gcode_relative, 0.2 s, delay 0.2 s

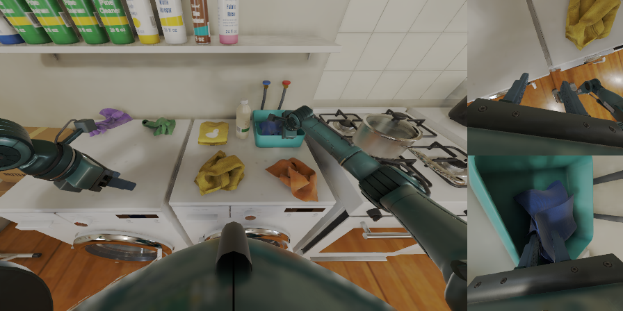R 721 -229 920, 67 1 -74, 74 -2 67, 26. L 355 295 1022, 35 -22 -91, -51 -86 1, 60. Base. Head 0 45. Camera 111 0 1358, 71 0 -71, 0 -100 0

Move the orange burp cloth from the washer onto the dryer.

T1 G91 G1 X-3.0 Y-0.3 Z11.8 A0.0 B0.2 C0.2 S25.6
